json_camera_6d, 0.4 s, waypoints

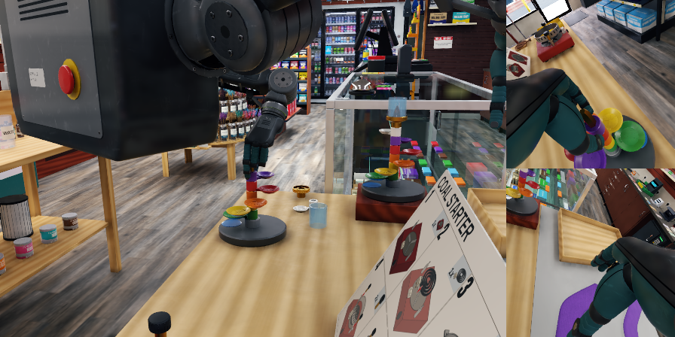R 373 -78 660, 2 97 25, 70 -19 69, 96, tips 15 -12 123, 21 106 124, 4 106 125, -13 107 122. L -4 6 1082, -15 93 33, 32 -26 91, 20, tips 15 -22 124, 15 -72 125, 7 -43 72, -10 -40 64. Base. Camera 437, -2 -97 -25
{"right": {"position": [0.373, -0.078, 0.660], "rotation": [-0.714, -0.159, 0.682, 0.700, -0.192, 0.688], "gripper": 0.096, "thumb": [0.015, -0.012, 0.123], "index": [0.021, 0.106, 0.124], "middle": [0.004, 0.106, 0.125], "ring": [-0.013, 0.107, 0.122]}, "left": {"position": [-0.004, 0.006, 1.082], "rotation": [-0.934, -0.243, 0.262, 0.324, -0.265, 0.908], "gripper": 0.020, "thumb": [0.015, -0.022, 0.124], "index": [0.015, -0.072, 0.125], "middle": [0.007, -0.043, 0.072], "ring": [-0.010, -0.040, 0.064]}, "base": [0.000, 0.000, 0.000]}

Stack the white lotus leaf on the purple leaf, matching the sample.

{"right": {"position": [0.373, -0.078, 0.660], "rotation": [-0.714, -0.159, 0.682, 0.700, -0.192, 0.688], "gripper": 0.096, "thumb": [0.015, -0.012, 0.123], "index": [0.021, 0.106, 0.124], "middle": [0.004, 0.106, 0.125], "ring": [-0.013, 0.107, 0.122]}, "left": {"position": [0.002, 0.000, 1.079], "rotation": [-0.935, -0.243, 0.258, 0.319, -0.263, 0.910], "gripper": 0.021, "thumb": [0.015, -0.022, 0.124], "index": [0.015, -0.071, 0.125], "middle": [0.007, -0.043, 0.074], "ring": [-0.010, -0.040, 0.065]}, "base": [0.000, 0.000, 0.000]}
